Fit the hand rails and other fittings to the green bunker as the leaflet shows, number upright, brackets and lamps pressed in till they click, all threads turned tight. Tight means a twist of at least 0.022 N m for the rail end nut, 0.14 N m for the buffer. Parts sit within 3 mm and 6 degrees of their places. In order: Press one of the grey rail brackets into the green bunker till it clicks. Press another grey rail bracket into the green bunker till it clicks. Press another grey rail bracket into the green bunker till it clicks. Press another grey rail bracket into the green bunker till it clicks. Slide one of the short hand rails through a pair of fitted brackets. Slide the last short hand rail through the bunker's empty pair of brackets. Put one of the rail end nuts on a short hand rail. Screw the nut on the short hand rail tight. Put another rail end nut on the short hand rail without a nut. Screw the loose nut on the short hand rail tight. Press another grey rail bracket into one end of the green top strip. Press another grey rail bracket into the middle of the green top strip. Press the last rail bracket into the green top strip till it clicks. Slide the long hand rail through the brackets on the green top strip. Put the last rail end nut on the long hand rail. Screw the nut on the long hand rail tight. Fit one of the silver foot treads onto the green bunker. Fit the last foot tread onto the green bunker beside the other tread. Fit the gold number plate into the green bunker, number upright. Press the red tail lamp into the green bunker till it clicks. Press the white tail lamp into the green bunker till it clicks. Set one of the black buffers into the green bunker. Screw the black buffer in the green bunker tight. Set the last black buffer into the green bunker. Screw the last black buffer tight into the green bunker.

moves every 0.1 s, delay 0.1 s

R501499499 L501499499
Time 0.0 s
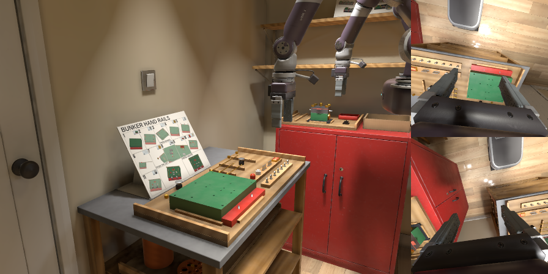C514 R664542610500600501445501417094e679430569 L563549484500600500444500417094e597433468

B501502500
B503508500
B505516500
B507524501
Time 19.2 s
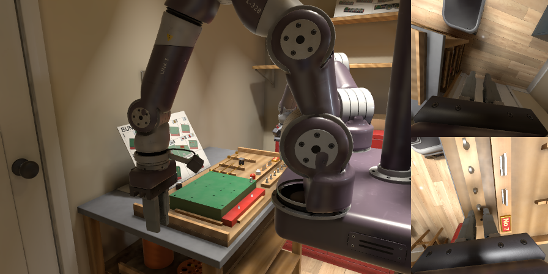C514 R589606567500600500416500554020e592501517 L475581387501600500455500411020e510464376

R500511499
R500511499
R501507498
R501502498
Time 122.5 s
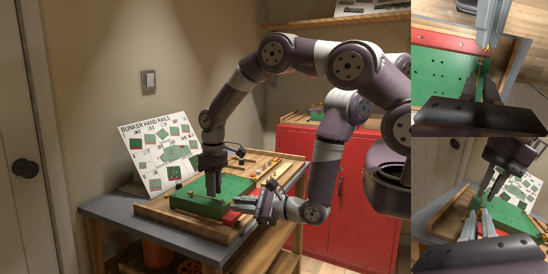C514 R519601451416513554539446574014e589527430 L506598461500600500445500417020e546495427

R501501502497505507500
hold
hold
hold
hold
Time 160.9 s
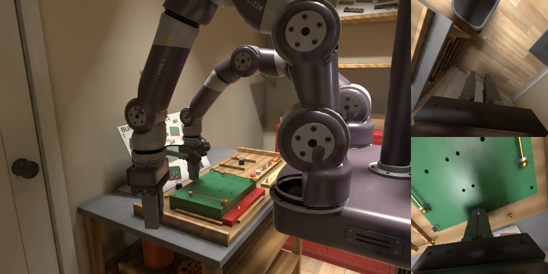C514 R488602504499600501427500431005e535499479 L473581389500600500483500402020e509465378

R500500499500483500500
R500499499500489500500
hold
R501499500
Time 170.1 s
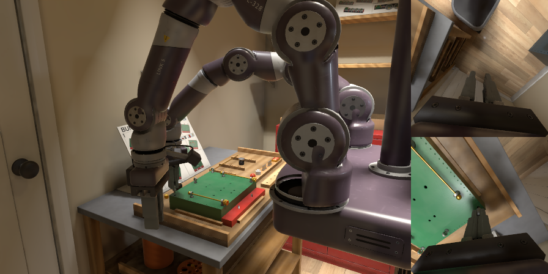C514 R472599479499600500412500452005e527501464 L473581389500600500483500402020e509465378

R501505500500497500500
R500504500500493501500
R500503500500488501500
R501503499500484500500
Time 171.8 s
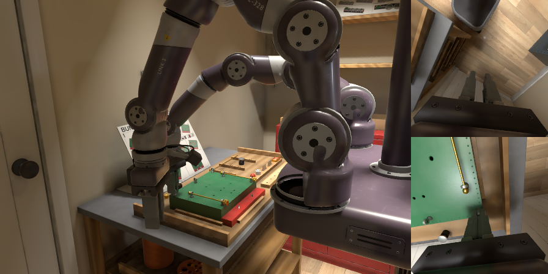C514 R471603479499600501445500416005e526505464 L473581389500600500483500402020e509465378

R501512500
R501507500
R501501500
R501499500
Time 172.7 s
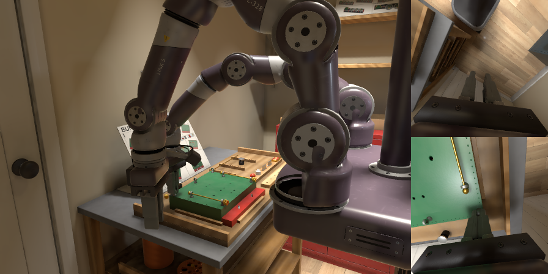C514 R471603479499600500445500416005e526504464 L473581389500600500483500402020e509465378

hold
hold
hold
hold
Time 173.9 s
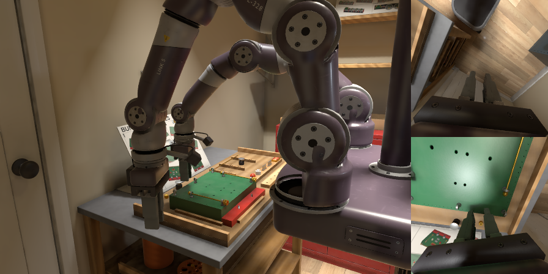C514 R484596494499600500483500402023e534495473 L473581389500600500483500402020e509465378

R538497542501470499500
R538497541501470499500
R537496542501470499500
R537497542501470500500
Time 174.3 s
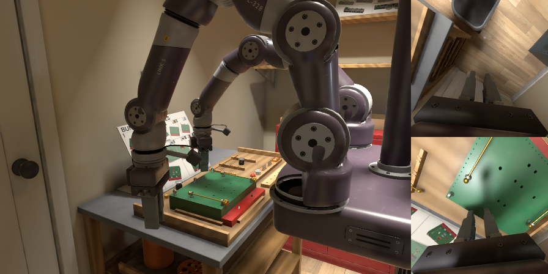C514 R499595513499600500527501404023e542491483 L473581389500600500483500402020e509465378

R537497542500470500500
R537497541500471499500
R533497537501474499500
R528497532501478500500
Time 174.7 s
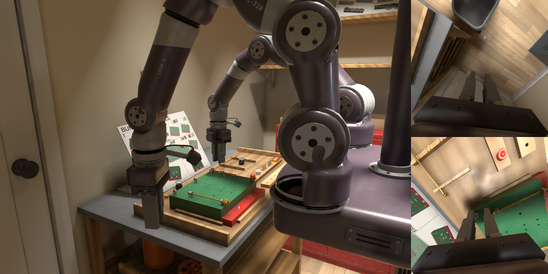C514 R514594531499600500566500425023e551491494 L473581389500600500483500402020e509465378

R520498522501484500500
R512498513501490499500
R505498506
R502499501501499500500
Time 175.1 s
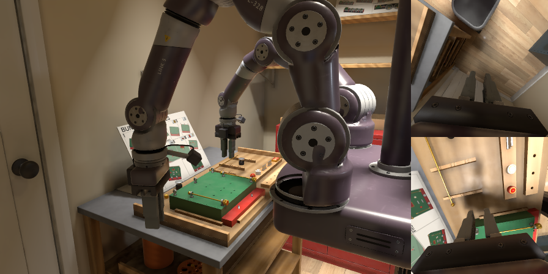C514 R523594542499600500583501444023e556492499 L473581389500600500483500402020e509465378

hold
hold
B500499500
B501490501
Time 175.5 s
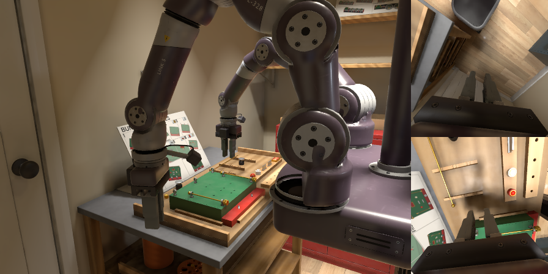C514 R523594542500600501583501445023e556492499 L473581389500600500483500402020e509465378

B502476502
B504463502
B504460502
B503467502
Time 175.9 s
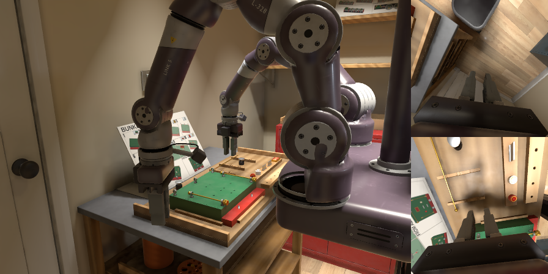C514 R526593549500600502584501445023e560492507 L477581396501600500483500401020e514465386

B502483501
hold
hold
hold
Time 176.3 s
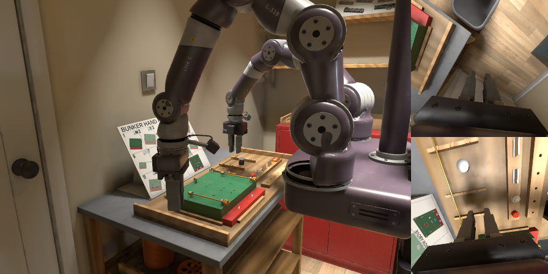C514 R531594559499600501584501445023e564492515 L482580406500600499483499401020e518465393

hold
hold
hold
hold
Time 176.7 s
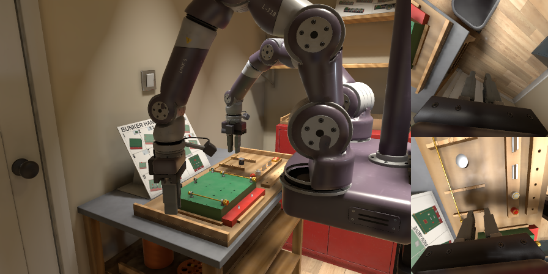C514 R530593557500600501584501446023e563492515 L481581404500600500483500401020e518465393

R499498498500500500500
hold
hold
R499502503
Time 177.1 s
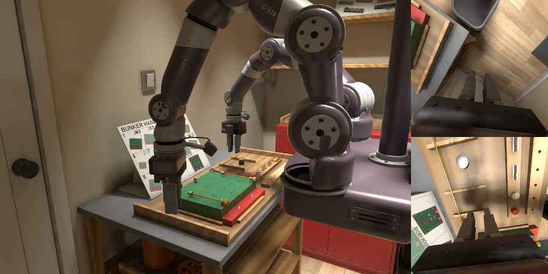C514 R530593558500600501584501445023e563492515 L481581404500600500483500401020e518465393

R495506507501500501500
R489512515502500503500
R482518523503500504500
R480523528503500505500
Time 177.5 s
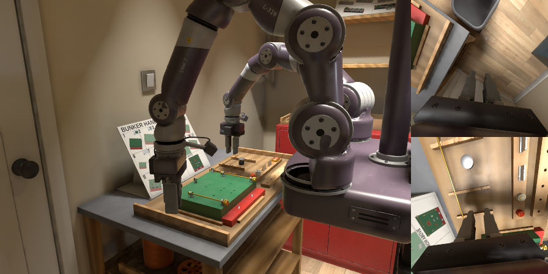C514 R528595560498600502584502445023e562497517 L481581404500600500483500401020e518465393

R480524528503500505500
R485519521503500504500
R491512512
R496506504
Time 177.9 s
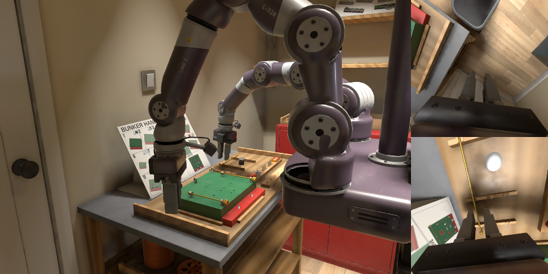C514 R519605572492600505583509446023e559512522 L481581405500600500483500401020e518465393

R499503500501500501500
R500501499
hold
hold
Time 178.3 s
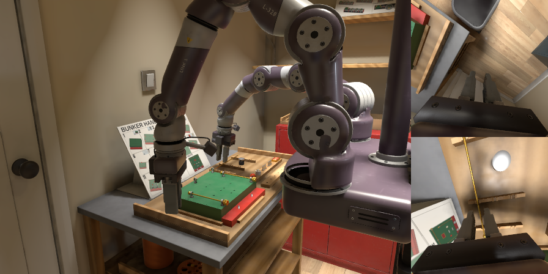C514 R518608574491599506583511446023e558515523 L481581404500600500483500401020e518465393

hold
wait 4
R500504500
R500509500
R499512500
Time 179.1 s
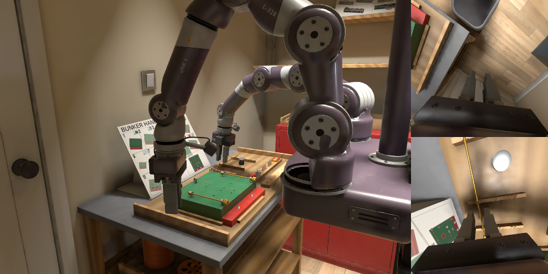C514 R518608574491599506583511446023e558515523 L481581404500600500483500401020e518465393

R499512500
R500509500
R500504499501500500477
hold
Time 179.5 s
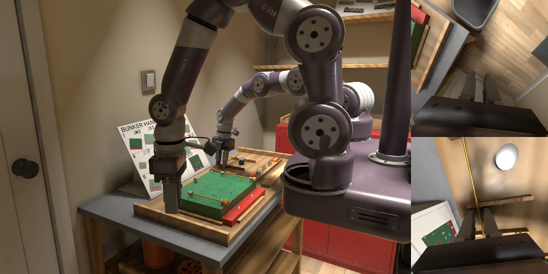C514 R517614574491599506583511446023e558520524 L481581404500600500483500401020e518465393

R501499499
hold
R501498499
R501493499
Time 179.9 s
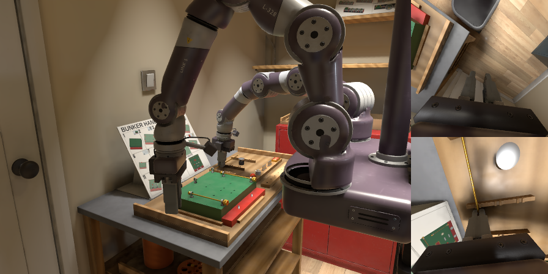C514 R517615574491599507583511446002e558520524 L481581404500600500483500401020e518465393

R501488499500501500500
R503484498499508500500
R506481496498516500500
R510481494498527499500
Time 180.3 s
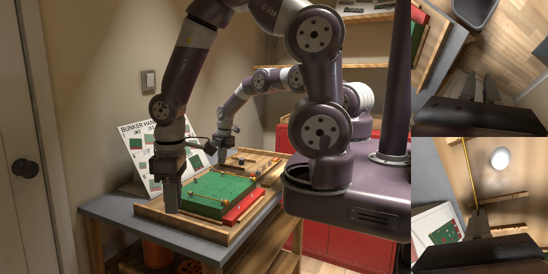C514 R518610574491599507578511439002e558516523 L481581404500600500483500401020e518465393

R512483493497535499500
R513486492497538499500
R515489492497538499500
R517491492497539500500
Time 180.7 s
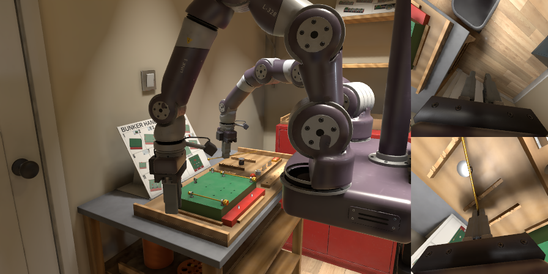C514 R523603571495600506538508408002e560508522 L481581404500600500483500401020e518465393

R518493492497539500500
R518494492497539499500
R518494493497539499500
R516495493497539500500
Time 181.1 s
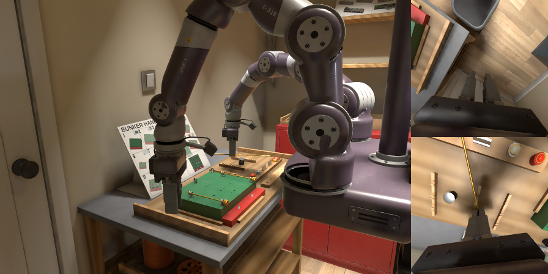C514 R529601569498600504488504401002e563502521 L481581404500600500483500401020e518465393

R512496494497539500500
R507498497498539500500
R503499499499539500500
R500500500500538500500
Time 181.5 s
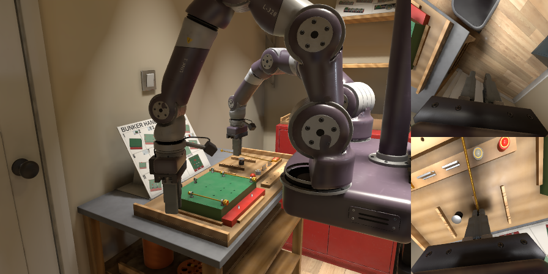C514 R535600567499600501434500425002e565500521 L481581404500600500483500401020e518465393

R498500500500538500500
R497501500500539500500
R497501501500539500500
R498501501500539500500
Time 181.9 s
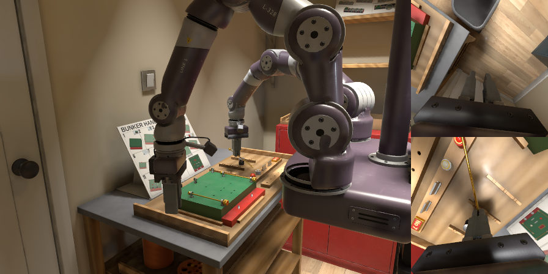C514 R534601567500600501402500481002e565501521 L481581404500600500483500401020e518465393

R498500501500538500500
R498501501501537500500
R498501500501535501500
R498502499500526501500
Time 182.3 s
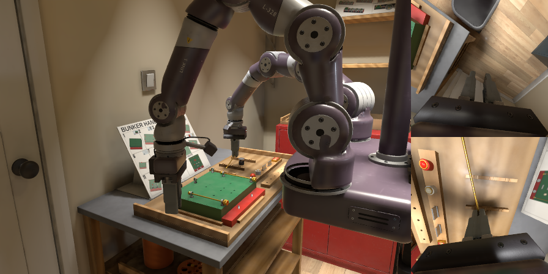C514 R533601568500600501405500530002e564502522 L481581404500600500483500401020e518465393

R498502498500515500500
R499502497500506500500
R500502498
hold
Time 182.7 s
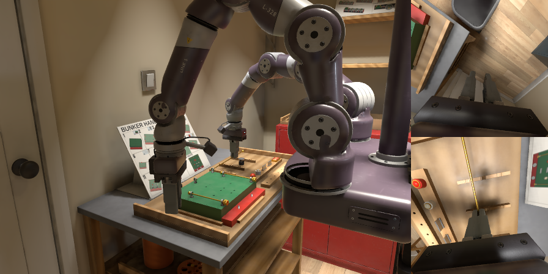C514 R532603567500600501416499554002e563503522 L481581404500600500483500401020e518465393

R500499499
hold
hold
R500499497
R498499496
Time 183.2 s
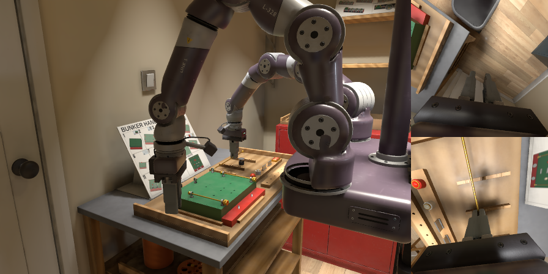C514 R531603567499600501416499554002e563504522 L481581404500600500483500401020e518465393

R498499495500501500500
R498499495
R498498495500500500500
R498498496
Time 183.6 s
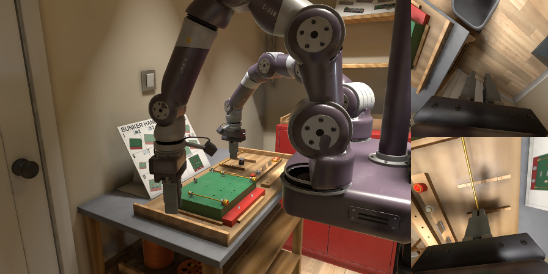C514 R530603566500600501416499555002e562503521 L481581404500600500483500401020e518465393

R499499497
hold
R500499499
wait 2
R497499493
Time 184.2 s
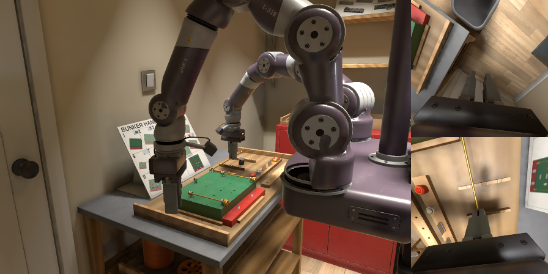C514 R530603565500600501416499554002e562503520 L481581404500600500483500401020e518465393

R492499486
R486499478
R482499473
R481499471
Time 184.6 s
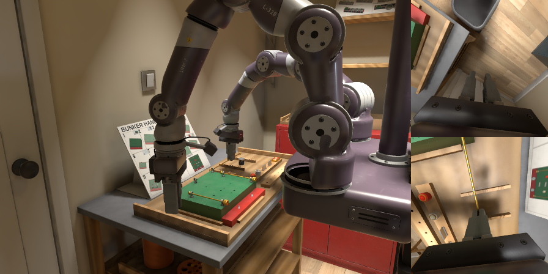C514 R526603560500600501416499555002e560501517 L481581404500600499483500401020e518465393

R481498472
R482498472
R484499475
R487499480
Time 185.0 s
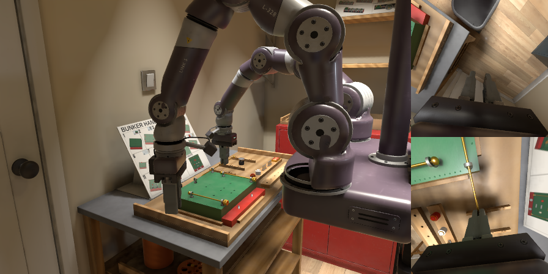C514 R519603549500600501416499555002e555499511 L481581404500600499483500401020e518465393

R491499485
R494499490
R497499494
R499499496
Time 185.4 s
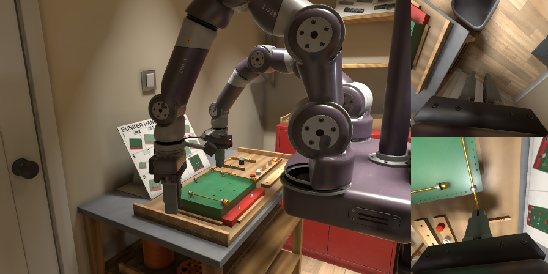C514 R514603540500600501416499554002e552498507 L481581404500600500483500401020e518465393

R499498497
hold
hold
hold
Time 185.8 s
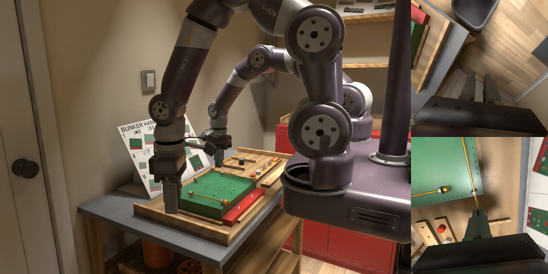C514 R513603539500600501416499554002e551498506 L481581404500600500483500401020e518465393

R499499497
R498499495
R496499492
R494499490
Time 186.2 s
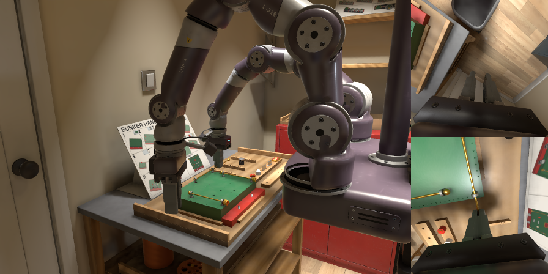C514 R512603538500600501416499554002e551498506 L481581404500600500483500401020e518465393

R495499491
R497499494500500500519
R499499497
hold
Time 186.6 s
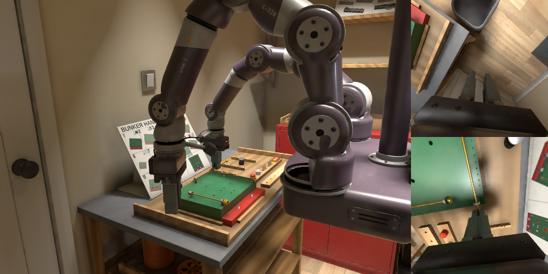C514 R510603535500600501416499554019e550497504 L481581404500600500483500401020e518465393

hold
R502499501
R507499507
R513499516
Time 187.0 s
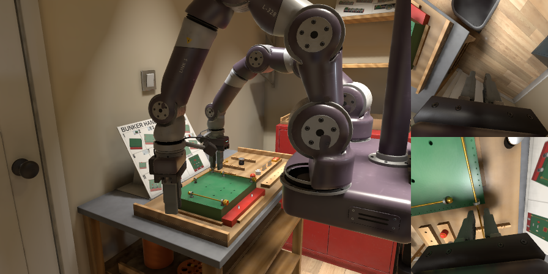C514 R510603535500600501416499554021e550497504 L481581404500600500483500401020e518465393

R520500527
R525500535
R526499537
R525499534
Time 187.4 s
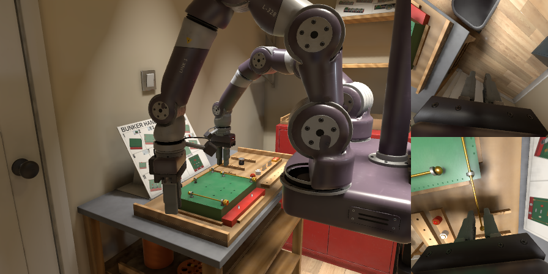C514 R519603548500600500416499555021e554499510 L481581404500600500483500401020e518465393

R519499525
R512499516
R506499508
hold
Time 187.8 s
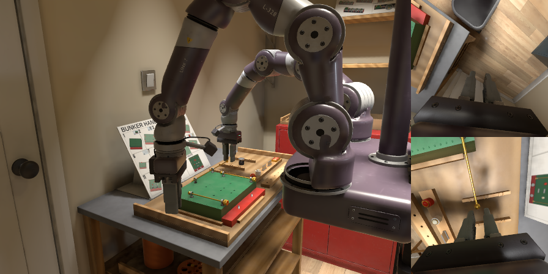C514 R525603558499600501416499555021e559501517 L481581404500600500483500401020e518465393

hold
R500499498500500500478
hold
hold
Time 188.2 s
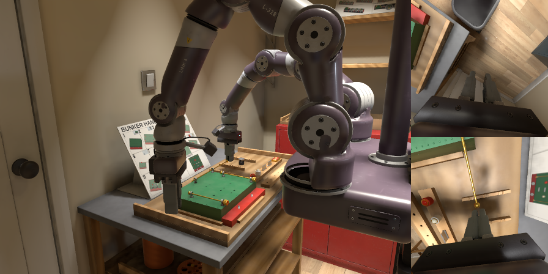C514 R526603558500600501416499555000e559501517 L481581404500600500483500401020e518465393

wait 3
R500499498
R498499495
R493499489
R489498483
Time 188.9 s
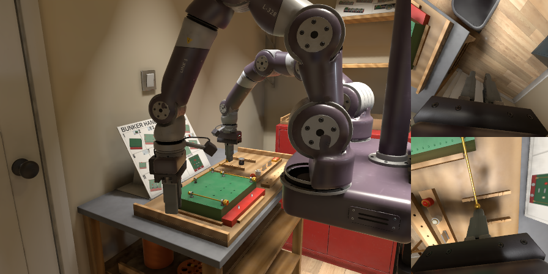C514 R525603557500600501416499555000e559501517 L481581404500600500483500401020e518465393

R485498476
R482499472
R481499472
R483499474
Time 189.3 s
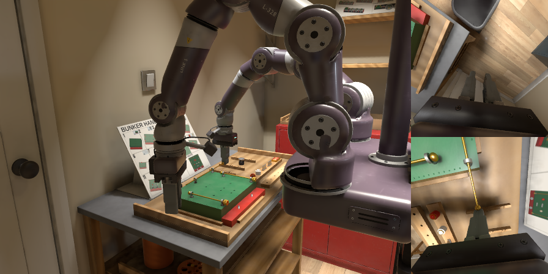C514 R519603548500600501416499555000e555499511 L481581404500600499483500401020e518465393

R486499478
R490499483
R494499489
R496499494
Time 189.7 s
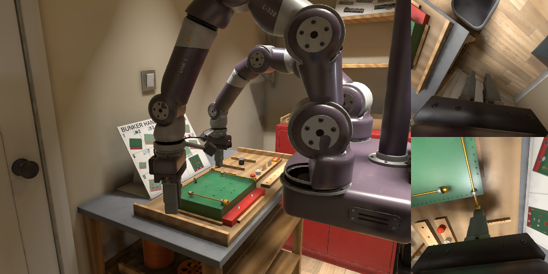C514 R513603538500600501416499555000e551498506 L481581404500600500483500401020e518465393

R498499496
hold
R500499498
hold
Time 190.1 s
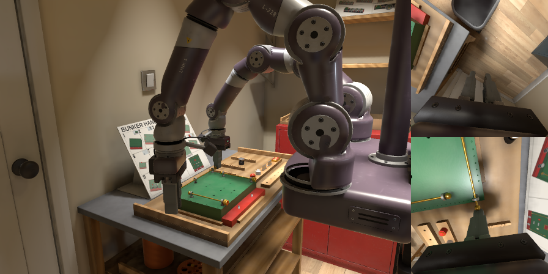C514 R511603537500600501416499555000e550498505 L481581404500600500483500401020e518465393

hold
hold
R500500499
R499500497
R498499495
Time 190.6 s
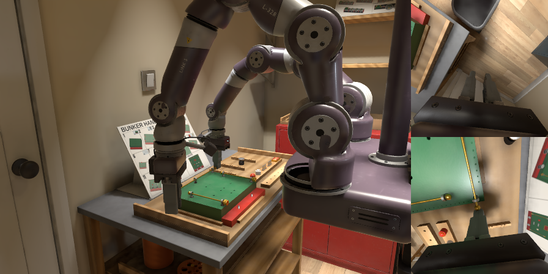C514 R511603536500600500416499555000e550498505 L481581404500600500483500401020e518465393

R498499495
R498499495
R499499496
hold
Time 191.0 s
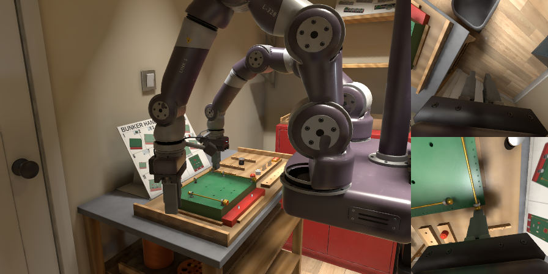C514 R510603534500600501416499555000e550498504 L481581404500600500483500401020e518465393

hold
R501495500 L499500504500505500508
R502491501 L496502509500512500500
R502490502 L493504516500522500500
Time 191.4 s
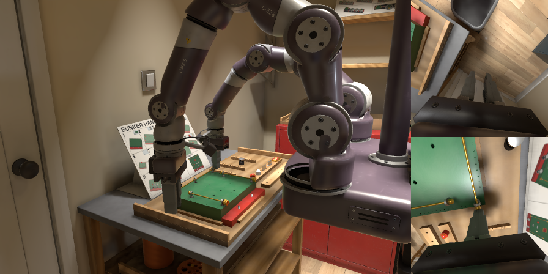C514 R510603534500600501416499555000e550497503 L481581405500600500480500402022e517465393

R505489501500500500520 L490505523500531500500
R515485496500502500500 L488506528500537500500
R528481489500504500500 L488506529501539500500
R538479484500505500500 L488506529501539500500
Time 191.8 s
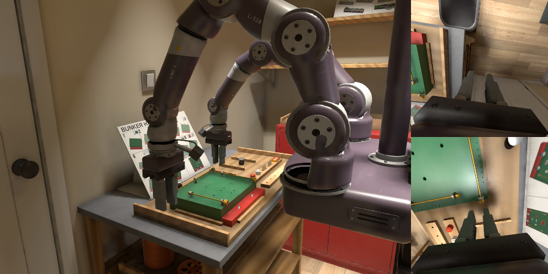C514 R513598534499600501417499555020e552492503 L476583414501600499441499419028e513469399

R544480482500506500500 L488506529501539500500
R545481481500506499500 L487507529501539501500
R545482481499506499500 L487507529501538501500
R545483481499506499500 L486507530501538500500
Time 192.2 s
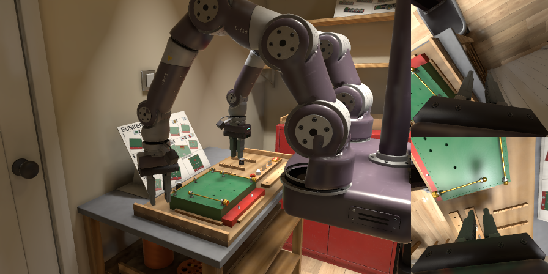C514 R530590527499600501422498562020e564478498 L470587427501600499406500465028e508474407

R544483482500505499500 L487507530500539500500
R539485484500505499500 L487506529501539501500
R532487486499504499500 L487506529501539500500
R523491490499503499500 L486507529501539500500
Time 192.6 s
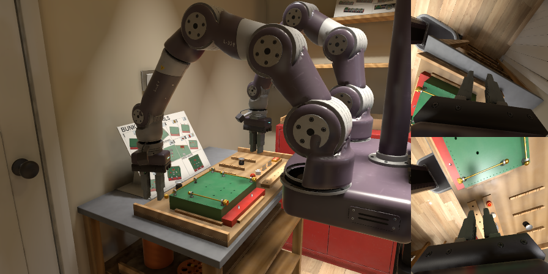C514 R550582520499600501427498569020e576468491 L463590442501600499405501530028e503481414

R514494494 L487507529501538500500
R507497497 L488506526501534501500
L490505522501529501500
L493503515501521500500
